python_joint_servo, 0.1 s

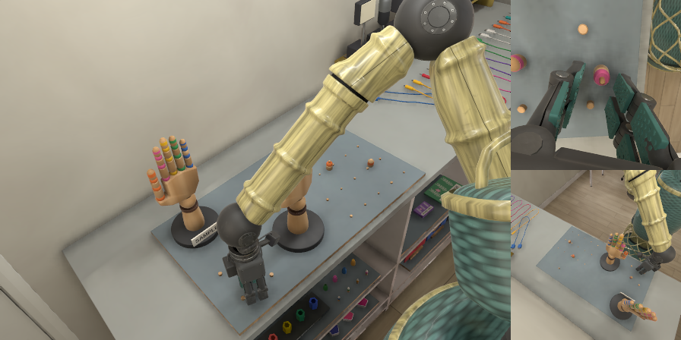R joints 141 5 53 122 -48 -47 5, 496 116 42, -1 0 -100, -97 23 0, 36. Torso joints 427. Camera 26 308 892, 64 -33 -69, -54 -83 -11
arm.servo_j([2.457, 0.095, 0.919, 2.128, -0.842, -0.824, 0.080])
arm.gripper.move(0.036)
torso.move(0.427)

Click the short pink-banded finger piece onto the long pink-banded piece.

arm.servo_j([2.456, 0.093, 0.920, 2.126, -0.841, -0.824, 0.080])
arm.gripper.move(0.000)
